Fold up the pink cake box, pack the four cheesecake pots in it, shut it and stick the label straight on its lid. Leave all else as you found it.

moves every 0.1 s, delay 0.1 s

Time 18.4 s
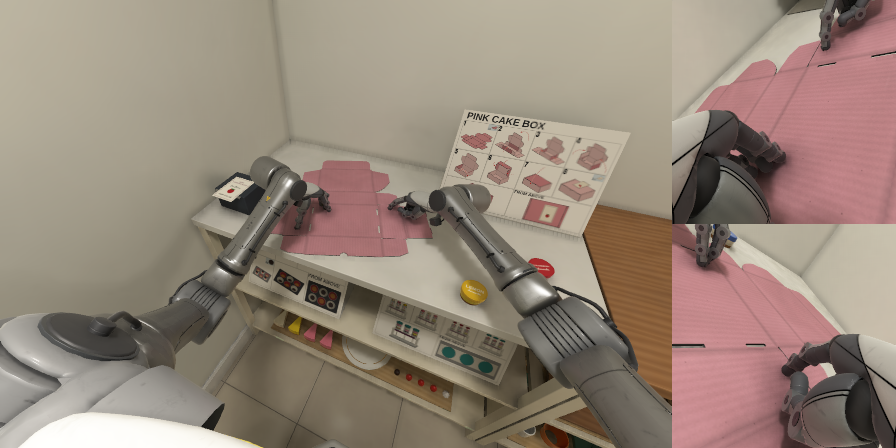C543 R556645406488598518447478582000t527586601i531622629m506543571r489540563e586600290 L481640405502600502432503427104t509510633i525388635m506387635r489387631e426628317 E525543

R498509489499502499500 L499511494499502501500
R495507480499504499500i501496502 L498511489498504501500m501501501
R493505472498505499500i503494503 L497511484498505500500
R492503467498506499500i503491504 L496510480499506499500
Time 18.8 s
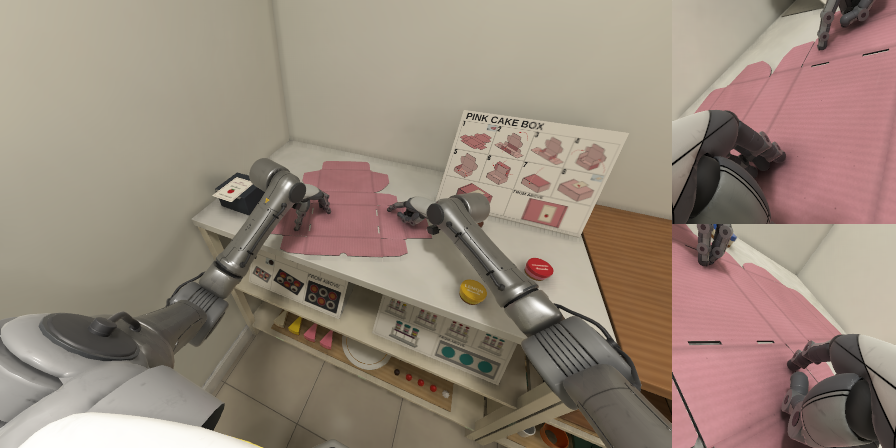C543 R555647400489597520452477585000t527586601i529629626m506543571r489540563e587605285 L480640403501600502430502429104t509509633i525387635m505383634r489387631e425628316 E525543

R492503466498506499500i503490505 L495510480499507500500m503506502
R492503466498505499500i502488505 L494510481498507500500m502507502
R492503466498505499500i502488505 L495510481498506500500t500501499
R491504466498506499500i502485506 L495510481498506500500t500501500m502508503e494506487
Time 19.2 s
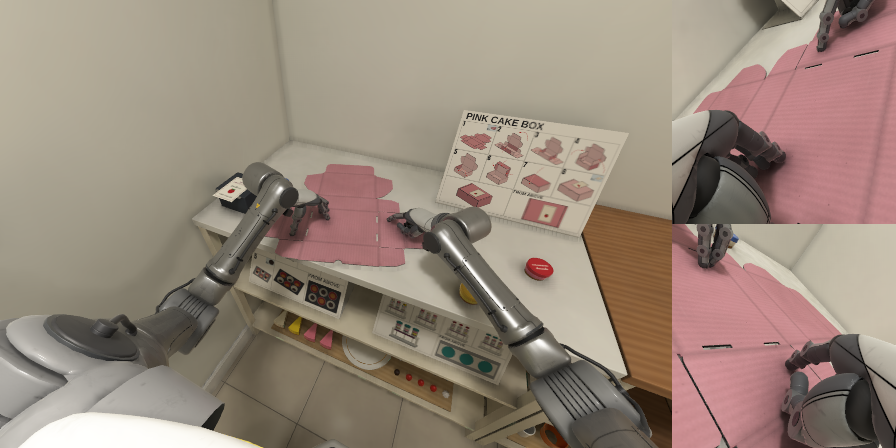C543 R551646385490597521461477589000t527586601i531627628m506543571r489540563e591620271 L478640396501600503423503437104t509511633i525387635m506384634r489387631e419629312 E525543

R491504466498506499500 L495510480498507500500m502509503
R491504466497505499500i502484506 L495510480498507500500
R492504466497505498500i501483506 L496510481497506500500m502510502
R492505466497505498500i501482506 L496510481497506500500m502510502
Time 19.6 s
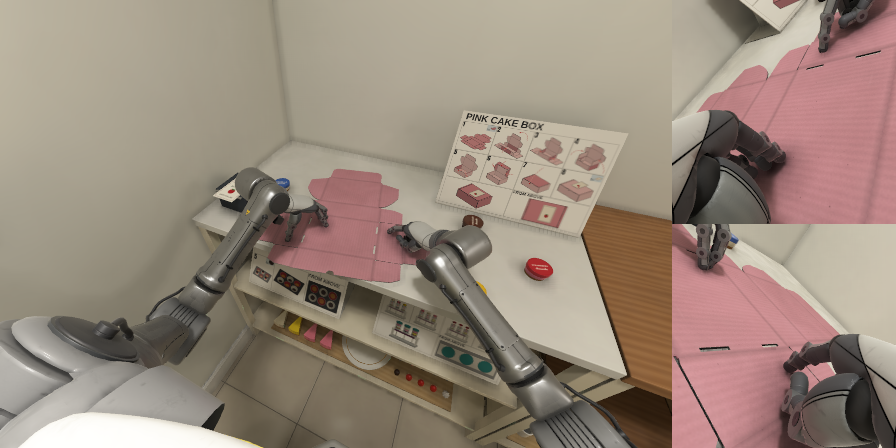C543 R548646374492597522468476592000t527586601i532624629m506543571r489540563e589627262 L477640390502600504418503443104t509512633i525387635m506385635r489387631e417631309 E525543

R491505465497506499500i500481506 L495510481497507501500
R491505465497506499500i500480506 L495510480497507501500t500497501m501510502
R492505466497506498500i499480506 L495510480497507501500
R493506466496505498500i499480506 L495510481497506501500m501511502
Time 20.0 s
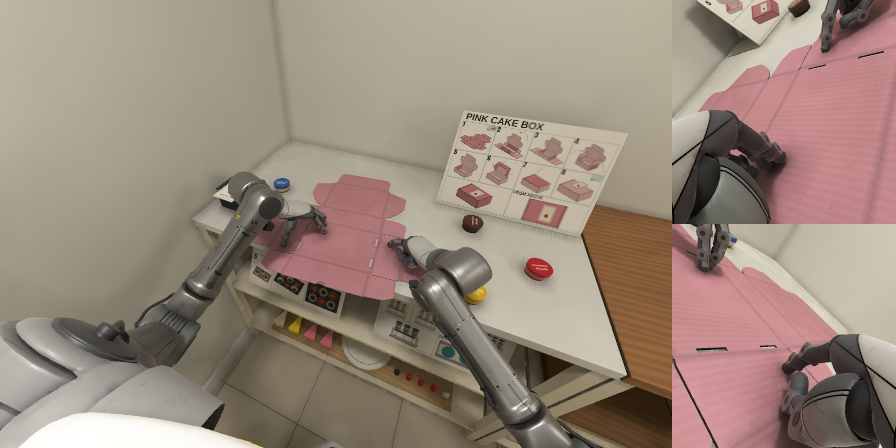C543 R545646359494597524478476595000t527586601i533621630m506543571r489540563e585637249 L475640382502600503412504453104t508512632i525387635m507385635r489387631e412631305 E525543

R493506466496505499500i498480506 L495510481497506501500t500496501
R493506466496506499500i498479506 L495510481497506501500
R494506470496505498500i497479506e496508483 L495510483497505501500m500512502
R496506477496504498500i497479506e503503490 L495510487498504501500t501495501
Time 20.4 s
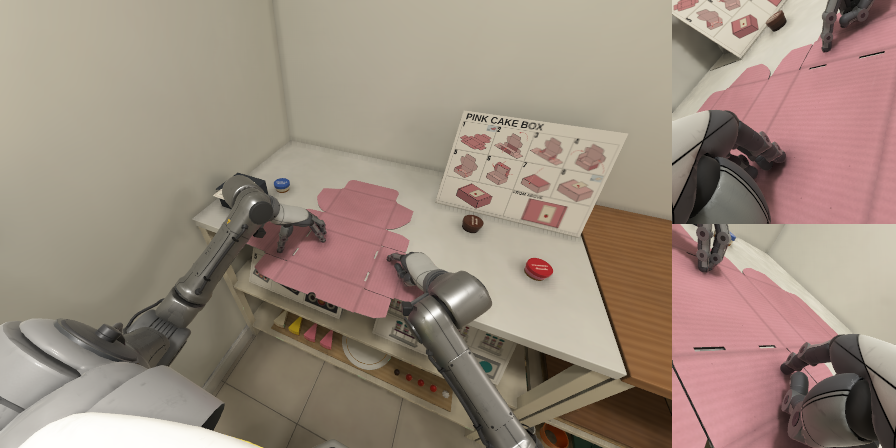C543 R541646346496597524486476596000t527586601i533621630m506543571r489540563e581642239 L474640376503600503408503460104t509512632i525387635m508385635r489387631e408631302 E525543

R499506486i496478506e506500496 L497510491m499513502
R501506492496501499500e504499500 Lm499513502
Ri495477506 L498510496497500501500t501494502m499514502
Ri495476506 Lt501493502m499514502
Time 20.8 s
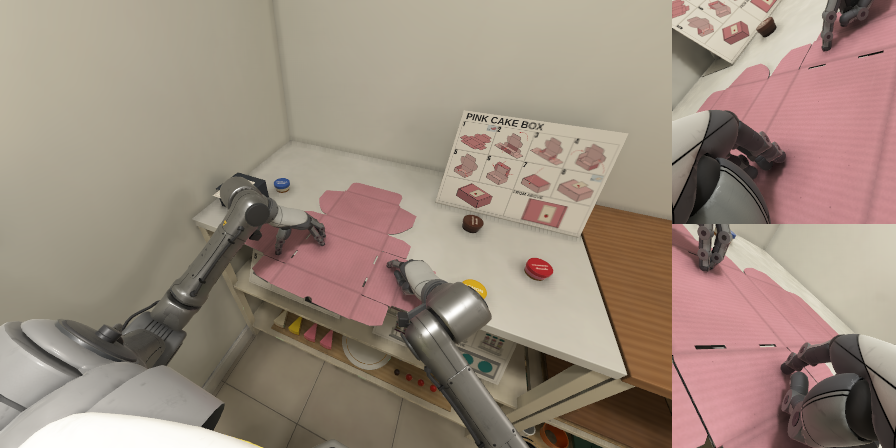C543 R541646343496597524488476596000t527586601i533621630m506543571r489540563e583642238 L473640374502600503407503463104t509512632i525387635m507385635r489387631e407631302 E525543

Lt501493502m500515502
R503502498i495475506 L498510497498499501500t501492502
R507495498497499499500 L498510496m500516502
R512484499499497499500i496476506
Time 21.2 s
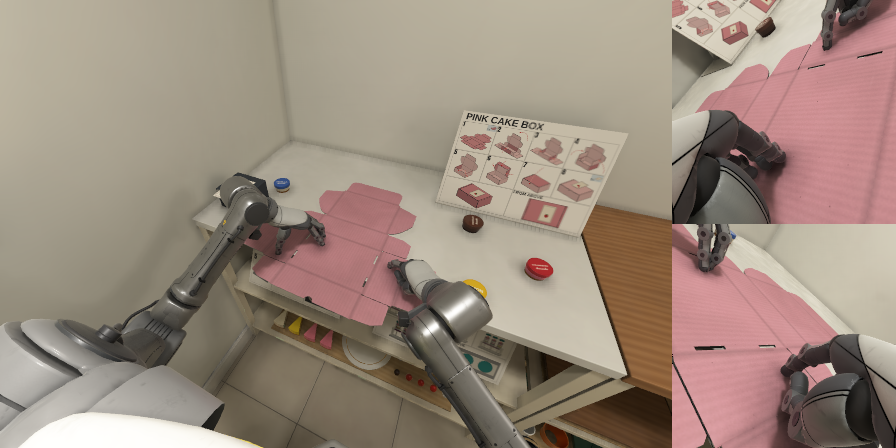C543 R542644343496597523487476596000t527586601i530612633m506543571r489540563e584641238 L473640374502600502407503463104t509511633i525387635m507385635r489387631e407631302 E525543

R518473500500496499500i497482503 L497509496498498501500t501493501m499517502
R525467501502494500500i499500500 L497509495t501494501
R532469501503493501500i502517496 L497508495498498501500t501495501
R538475502504493501500i503519496 L497508495498497501500m499517503
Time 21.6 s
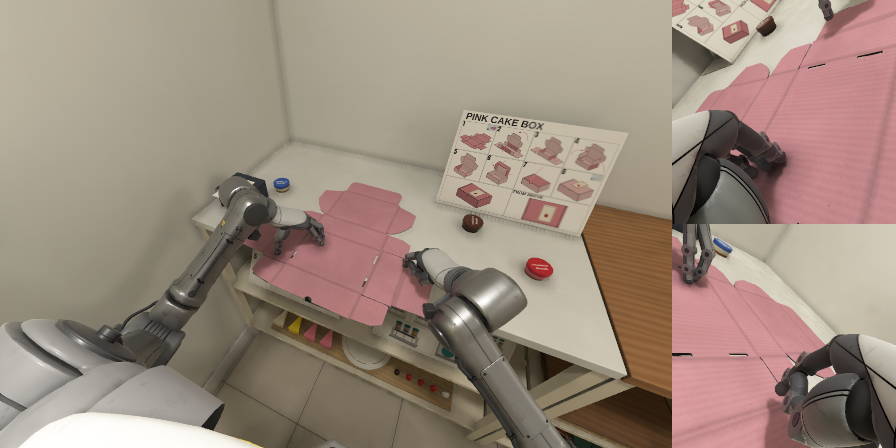C543 R549634343495597525480474595000t527585602i528600636m506543571r489540563e591638240 L473640374502600502407503462104t509510632i525387635m506386635r489387631e407631301 E525543

R542479502505493501500 L497507495
R543483504505493502500i501506498 L497507495500498500500
R541486509505493502500 L497506495503498499500m500516502
R536491518505492502500 L497505495505498498500e502509483
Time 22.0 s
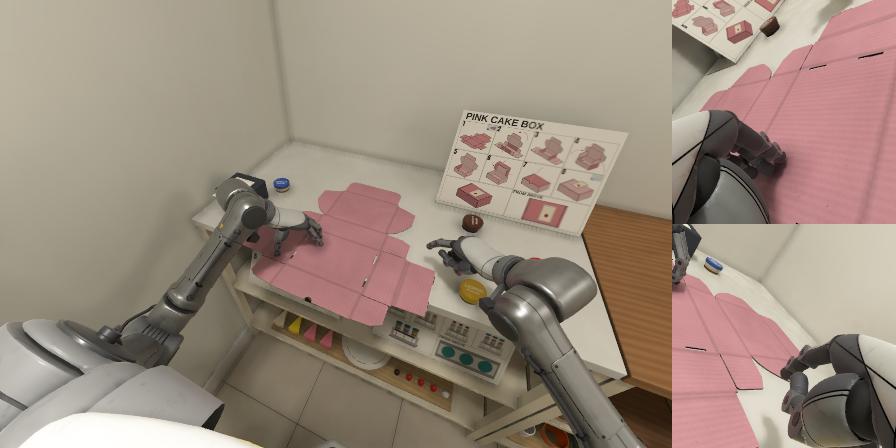C543 R569625345489594532470467589000t527586602i531618631m506543571r489540563e610628236 L472639373503600505408505460101t509509633i525387635m506396637r489387631e406632299 E525543

R532496528505491502500 L497505494508499496500m501506500
R528500535506491503500 L497505495511499495500m501501500
R525502538506491503500 L497504495512499494500m501498500
R521503540506491503500 L497504495512500493500m500496499
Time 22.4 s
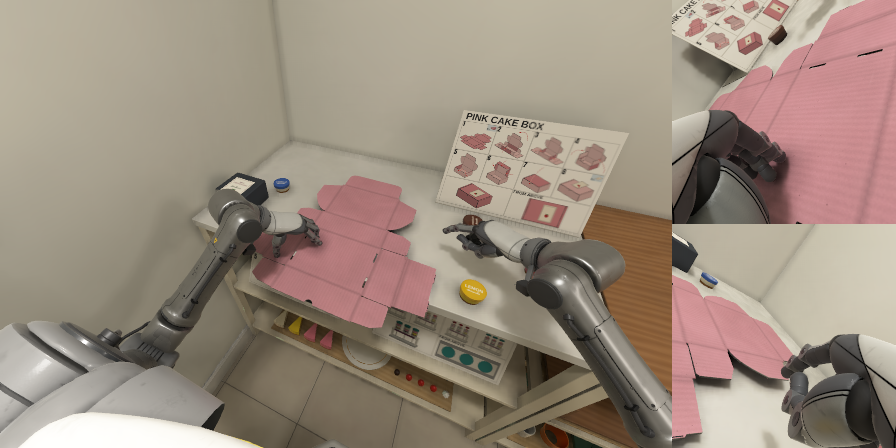C543 R581625359481591536459459581000t527586602i531618631m506543571r489540563e619619241 L471639372508598520409516461099t509508633i525387635m507399637r489387631e405636290 E525543

R515505542506491503500 L498505495512500493500m500494499
R508507544505491503500 L498505496512500493500m500492499
R503508545505491503500e489484541 L498504496512500493500m500492499
R499508546505492503500 L498504497511500493500m500492499
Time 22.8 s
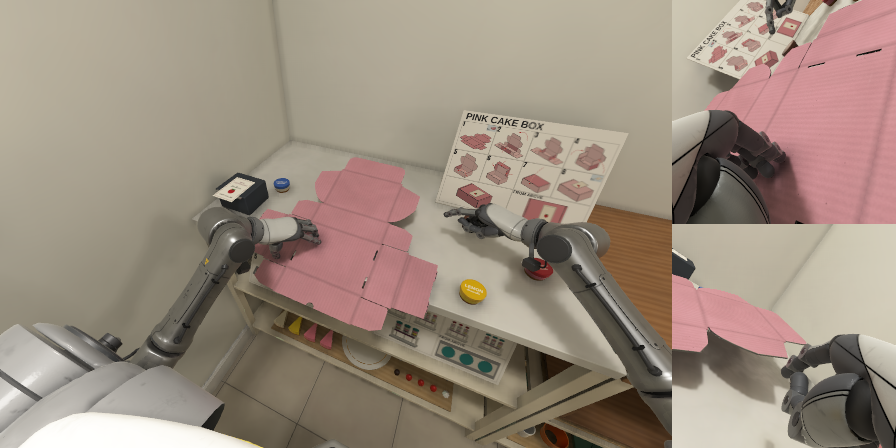C543 R585627378471587540451451572000t527586602i531618631m506543571r489540563e619610256 L471638371516592537411529466102t509508633i525387635m506392635r489387631e405639278 E525543

R496507545505492503500 L499504497510500493500m500494500
R490505543505494502500 L499504498508500494500m500495500
R481504540504496502500 L500504499505500496500
R474503537503498502500
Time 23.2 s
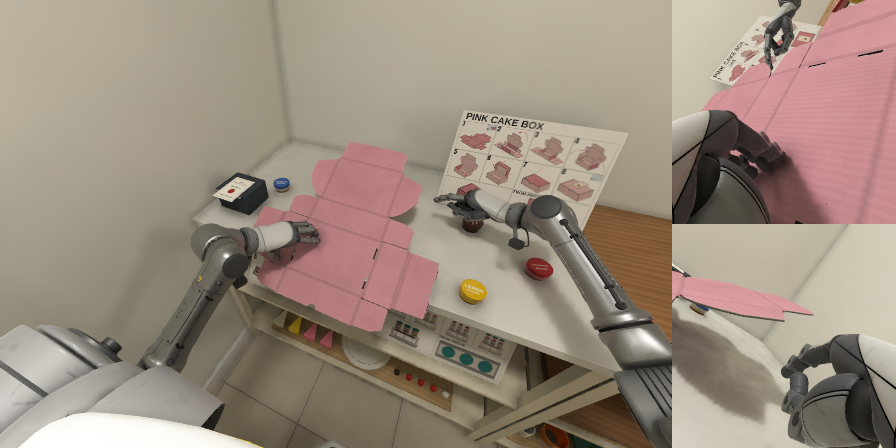C543 R582628397463583543447444563000t527586602i531618631m506543571r489540563e609603274 L471638370521586547413538469104t509508633i525387635m507386635r489387631e406641270 E525543

R470502535502499501500
R468502530501499500500
R467501526501500500500 Lm500499500
R466501522
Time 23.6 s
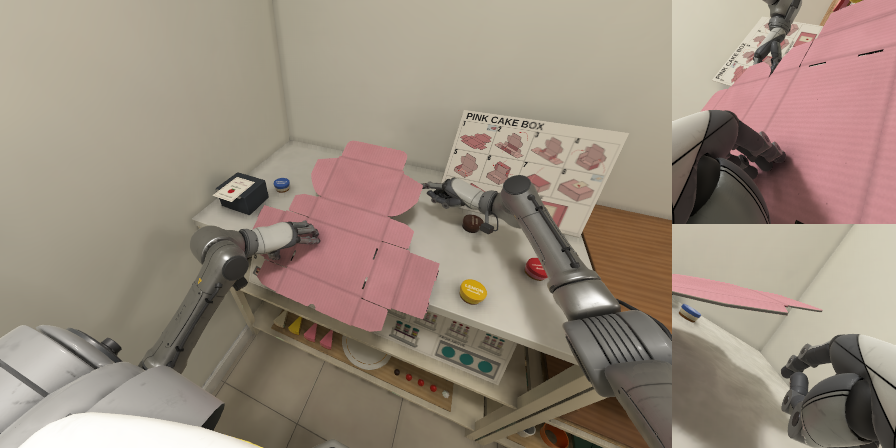C543 R569628410461581544447441561000t527586602i531618631m506543571r489540563e595596288 L471638370521586547413538469104t509508633i525387635m507386635r489387631e406641269 E525543

R466501519 Lm500500501
R470501516 L501505501499500499500e505502501
R476500513 L502505501496500500500e504501507
R484500508 L503505503492501502500m499501500e501498516
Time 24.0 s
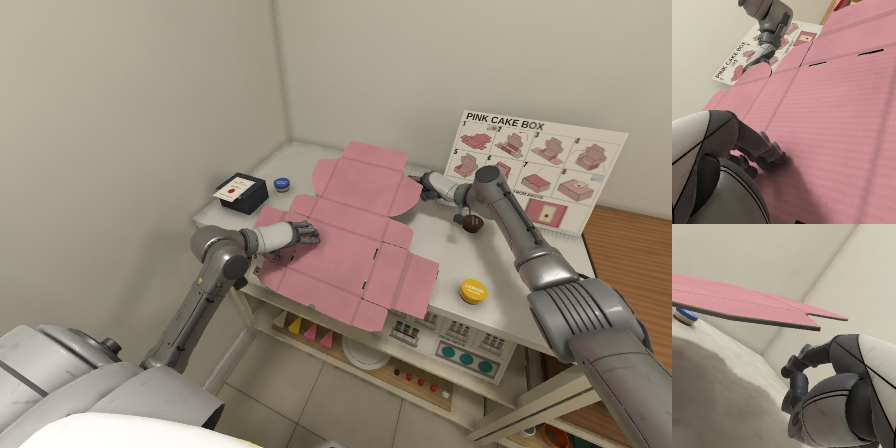C543 R558629417461581544447441561000t527586602i531618631m506543571r489540563e587591295 L471638370520586547413538468104t509507633i525387635m507386636r489387631e407641270 E525543

R493499503 L503505504488501504500e500495525
R499498500 L503506504486500505500m499502500
R500497498500499500500 L503506504485500505500
R499494497501499500500 L502506504485500505500
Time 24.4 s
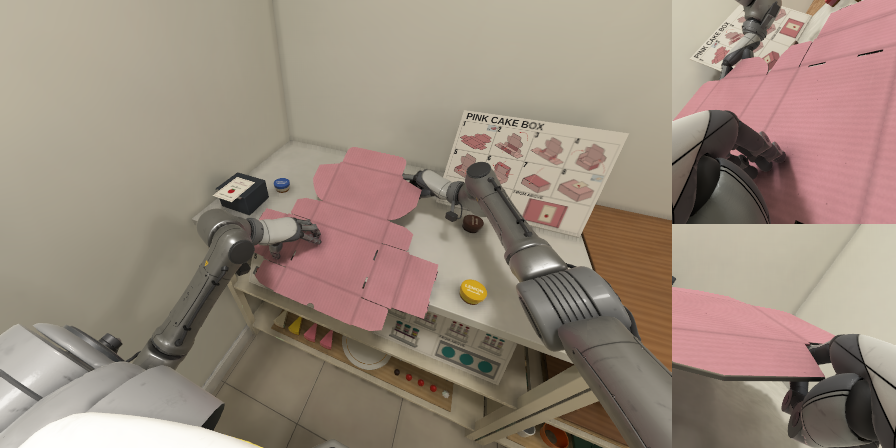C543 R555629419461581544447441561000t527586602i531618631m506543571r489540563e582588298 L471639371513595529410523463104t509508633i525387635m506386635r489387631e406638283 E525543

R499490496501499501500 L502507503485500506500m500502501
R499488495501498501500i501501500 L502508503486500506500
R498487495502498501500 L502510502486500506500
R496482491502497501500 L501511501488500505500
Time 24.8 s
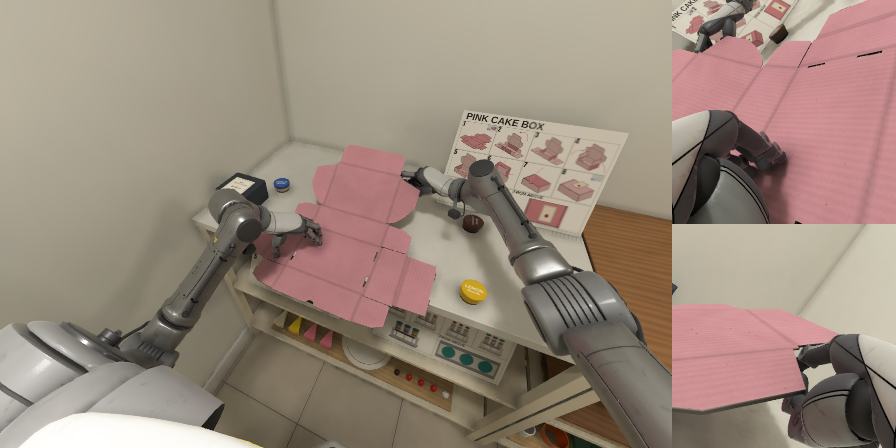C543 R555625418460580544446440559000t527586602i531618632m506543571r489540563e584589296 L472639372506599512409510460104t509508633i525387635m506386635r489387631e406635292 E525543

R493476484501495501500 L500511500491501504500m501503502
R489473474500492501500i500502499e523509486 L500511499494501502500
R484472465499490500500
R482479457498489498500
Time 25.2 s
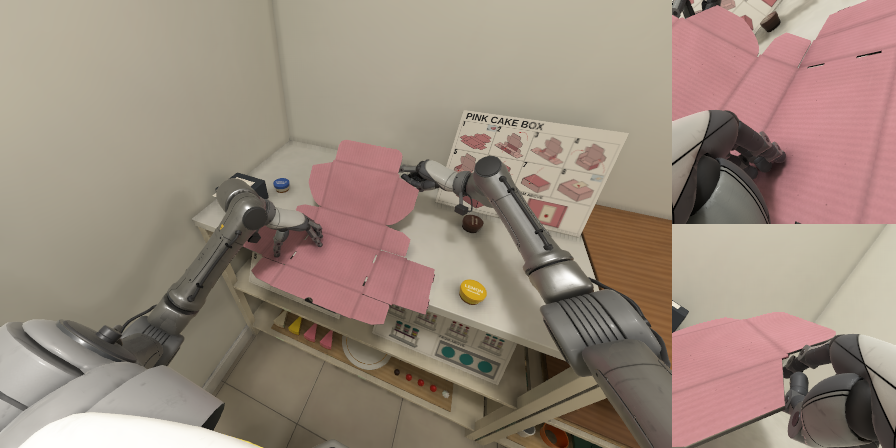C543 R550614408455579541441439553000t527586602i530619631m506543571r489540563e594595289 L472640373502600502409503459104t509509633i525387635m506387635r489387631e406632299 E525543

R481490453496488496500
R481503452495489495500 Lm502503502
R482514453494490493500 L499511498
R483521454493492491500i502499500
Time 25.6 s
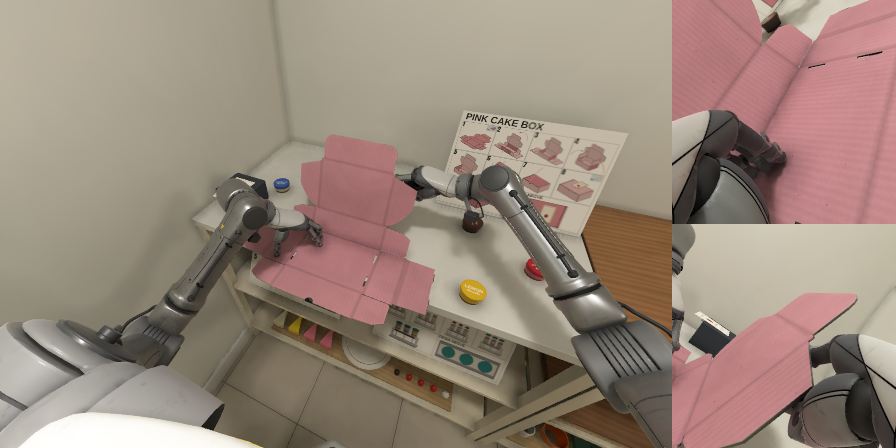C543 R543614387457585530429447547000t527586602i531620631m506543571r489540563e603601280 L472640373502600502409503459104t509509633i525387635m506387635r489387631e406632300 E525543

R485524457493495490500
R488523464494497490500
R490519472494498492500i500499500
R496509488497499496500
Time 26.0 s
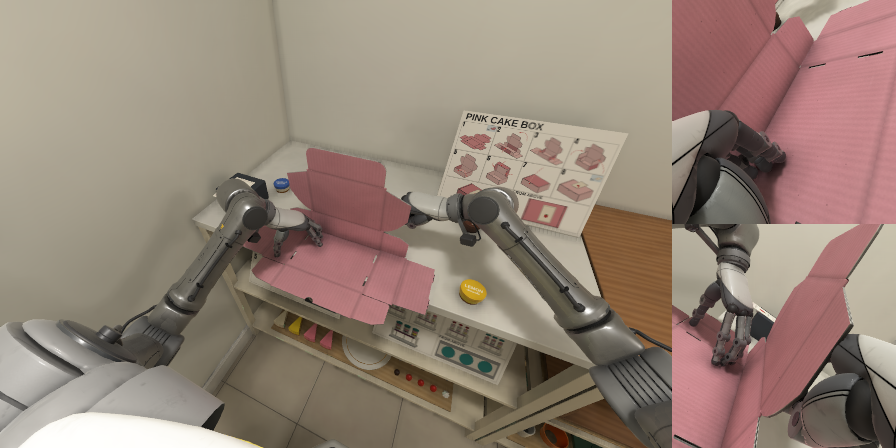C543 R538623372467592520421462548000t527586602i531620630m506543571r489540563e608605273 L472640373502600502409503459104t509509633i525387635m506387635r489387631e406632300 E525543

R502496507501500502500
R507484524504500507500i500498501 Lm502504501
R511477536506501510500i500498501
R514475543507504510500i500500501
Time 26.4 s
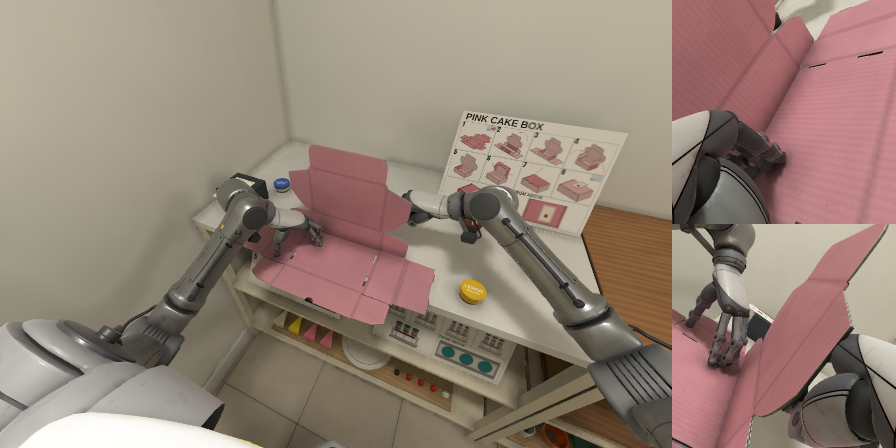C543 R540618380460589524425454547000t527586602i531618631m506543571r489540563e605603277 L472640373502600502409503459104t509509633i525387635m506387635r489387631e406632300 E525543

R516478546507506509500i500501500 Lm502504502
R517485547506508508500
R518495547505510506500
R518507546504512504500
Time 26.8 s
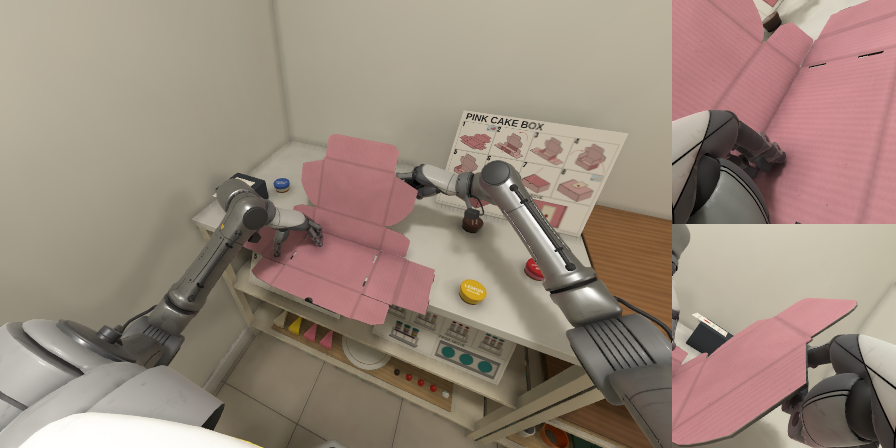C543 R547612400453581535436442550000t527586602i531618631m506543571r489540563e598597286 L472640373502600502409503459104t509509633i525387635m506387635r489387631e406632299 E525543

R518519544503513502500
R516528538502512500500 Lm502504502
R514532530501510499500
R510529520499508498500
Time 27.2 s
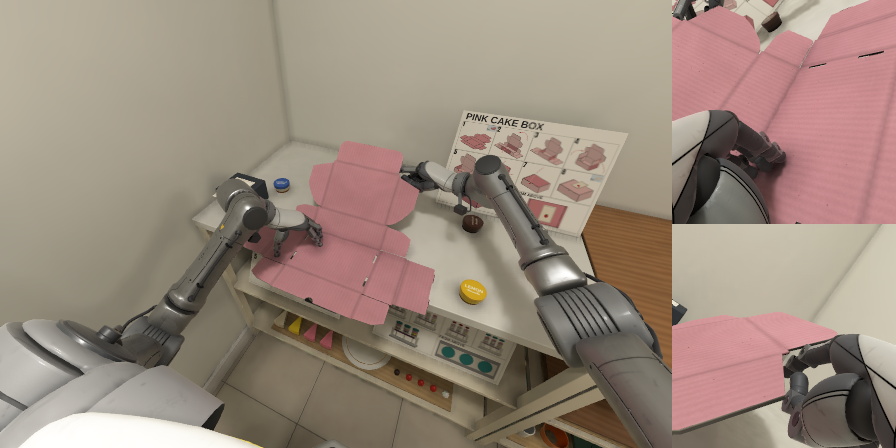C543 R554622416457579543445439557000t527586602i531619631m506543571r489540563e586590295 L472640373502600502409503458104t509509633i525387635m506387635r489387631e407632299 E525543

R506522511499506497500
R503513505499503497500
R502505502
hold
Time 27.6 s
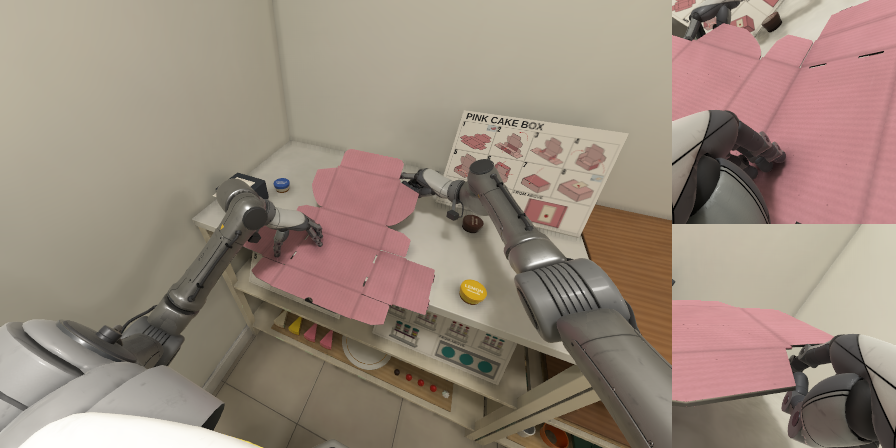C543 R556628420461581544447441561000t527586602i531619631m506543571r489540563e580584300 L472640373502600502409503458104t509509633i525387635m507387635r489387631e407632299 E525543

hold
hold
hold
R500500498
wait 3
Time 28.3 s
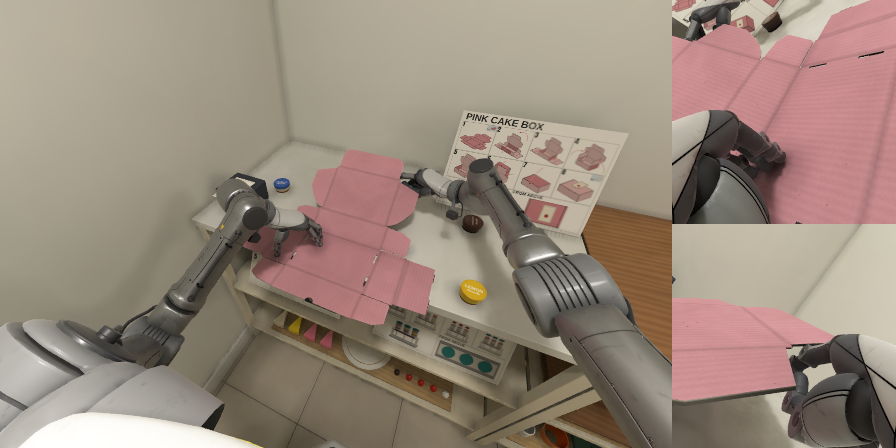C543 R556628420461581544447441561000t527586602i531619631m506543571r489540563e579584300 L472640373502600502409503458104t509509633i525387635m507387635r489387631e407632299 E525543

Re503498500
Re507494500 Lm502505502
Re506489501
R500499498e503485504
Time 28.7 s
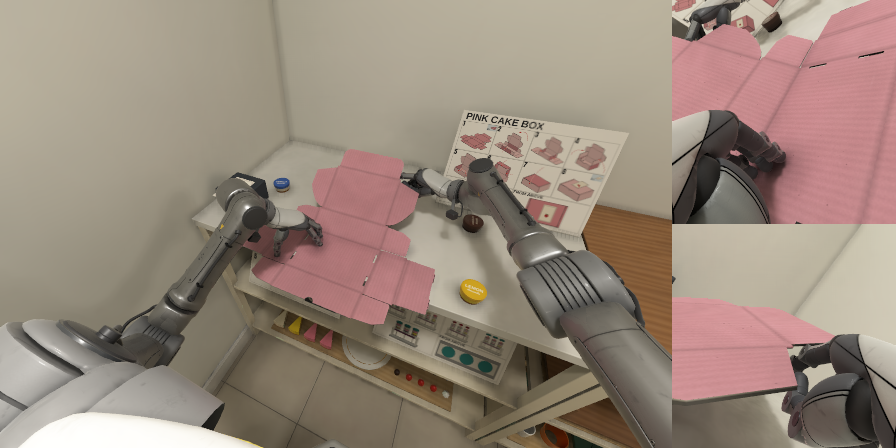C543 R556628420461581544447441561000t527586602i531619631m506543571r489540563e582582300 L472640373502600502409503458104t509509633i525387635m507387635r489387631e406632299 E525543

Re498483506
Re494483507 Lm502505501
Re487482508
Re483485508
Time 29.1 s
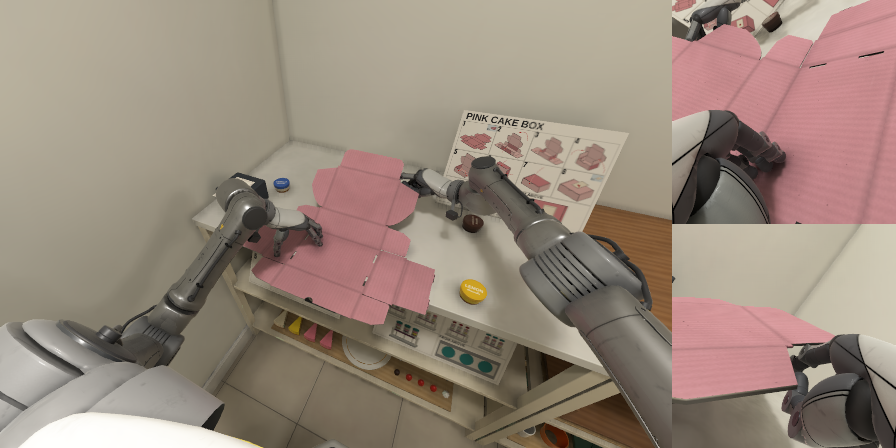C543 R556628420461581544447441561000t527586602i531619631m506543571r489540563e581576302 L472640373502600502409503458104t509509633i525387635m507387635r489387631e406632299 E525543

hold
hold
hold
L498504497498500501500m502505502
L496498498498498501500
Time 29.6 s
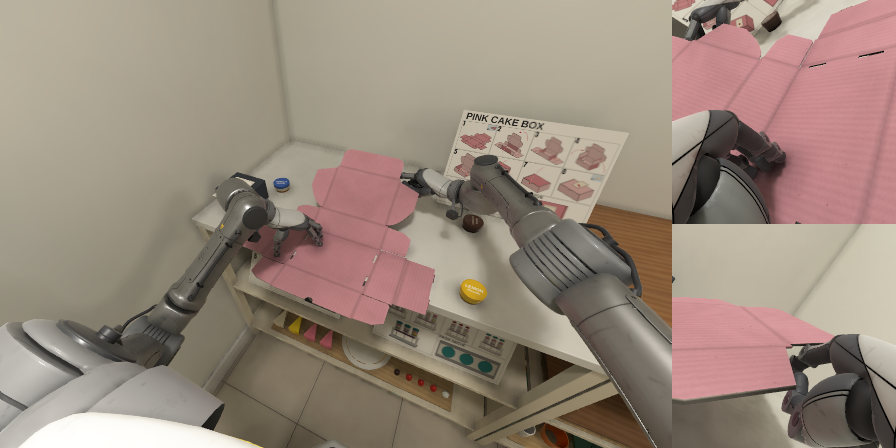C543 R556628420461581544447441561000t527586602i531619631m506543571r489540563e577573304 L472640373502600502409502458104t509508633i525387635m507387635r489387631e406632300 E525543

L489492502499494500500
L481487508500490500500t500501500m500507502e498497502
L472488515500486500500t499503500m498499500e498497501
Re497499500 L466494520500483501500t499504500m498496499
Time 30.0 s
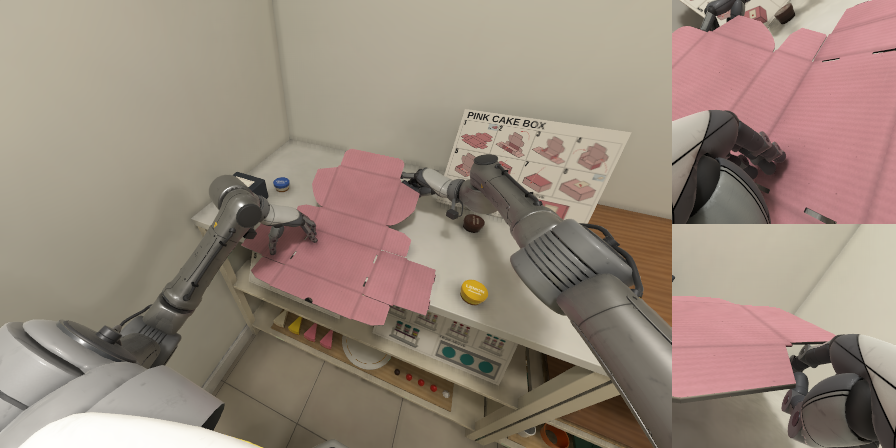C544 R556628420461581544447441561000t527586602i531619631m506543571r489540563e578573303 L466636375502600501414502448101t509507633i525387635m508392637r489387631e405631298 E525543

L463499523500481501500
L463500523500481501500
L466502521500483501500m500499499
L472505518501485501500
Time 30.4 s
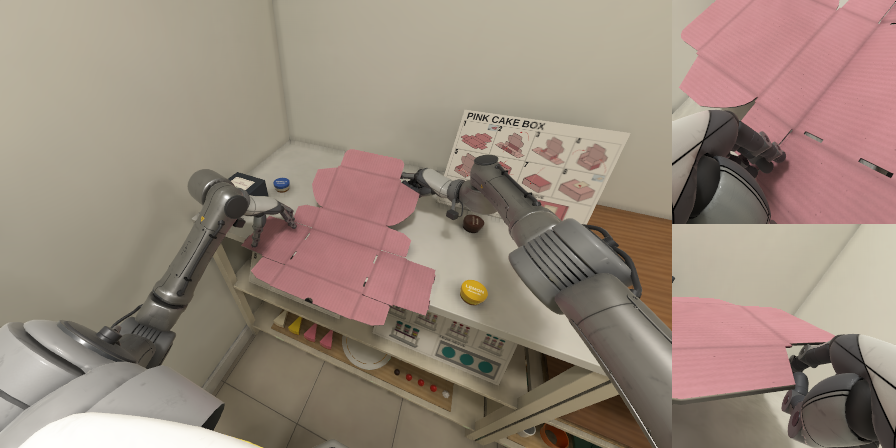C544 R556629420461581544447441561000t527586602i531619631m506543571r489540563e577572303 L450636385501600501431501427104t509510633i525387635m507388636r489387631e403630298 E525543

R500496495e508504498 L482511511501490500500
R498491494501499500500e520508494 L491515505501495500500
R493482490502496501500e535511487 L497513501
R488474484502493502500e539508485 L499511498
